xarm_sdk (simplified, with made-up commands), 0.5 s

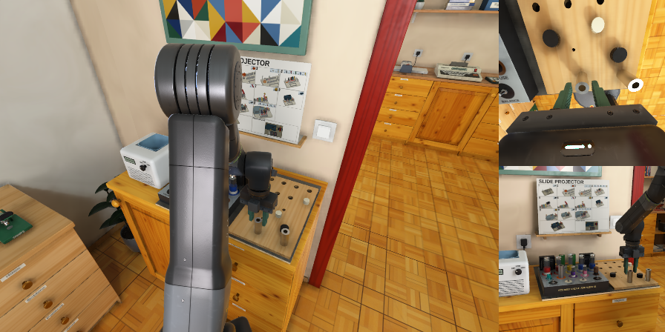R 400 -266 84, 0 0 -100, -76 -65 0, 38. Base. Camera -88 -35 689, 75 -31 -58, -38 -92 0
arm.set_servo_cartesian([399.9, -266.5, 83.6, 180.0, 0.0, -49.7])
arm.set_gripper_position(292)
base.move(0.0, 0.0, 0.0)

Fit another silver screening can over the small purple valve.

arm.set_servo_cartesian([400.0, -266.7, 48.7, 180.0, -0.1, -49.7])
